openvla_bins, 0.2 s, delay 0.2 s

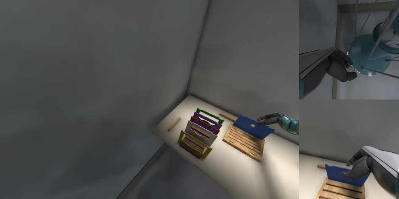R 614 122 633, -32 32 89, 79 -42 44, 10, tips 15 29 125, 15 65 125, 7 43 74. L -243 679 457, 20 98 2, -25 7 -97, 26, tips 15 -26 124, 22 -67 125, 4 -67 125. Base. Camera 1424, 0 -75 -66

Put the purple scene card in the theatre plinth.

94 124 129 130 126 127 26 128 128 128 128 128 128 128 128 128 128 128 128 128 128 128 68 128 128 128 128 128 128 128 128 128 128 128 128
